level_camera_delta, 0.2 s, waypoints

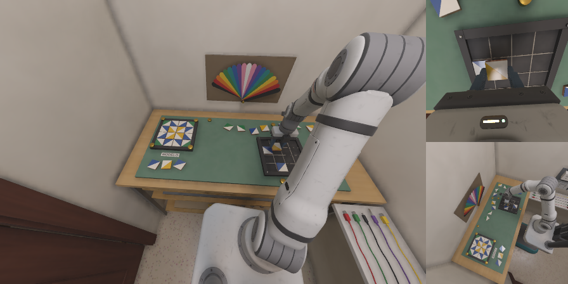R 340 604 459, -1 100 0, 100 1 -4, 47. Base. Camera 672, 0 78 62, 100 0 0

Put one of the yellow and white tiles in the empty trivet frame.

R514512494500500499490 B501500500
